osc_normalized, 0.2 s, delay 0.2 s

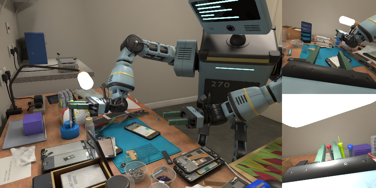R 646 -609 897, 78 -59 21, -60 -80 -1, 22. L 525 -243 844, 51 -86 0, -86 -51 0, 59. Camera 1232 -104 1169, -90 -33 -30, -34 94 0

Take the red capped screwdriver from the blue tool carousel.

[0.000, 0.000, 0.000, 0.000, 0.000, 0.000, 1.00, 0.000, 0.000, 0.000, 0.000, 0.000, 0.000, -0.07]
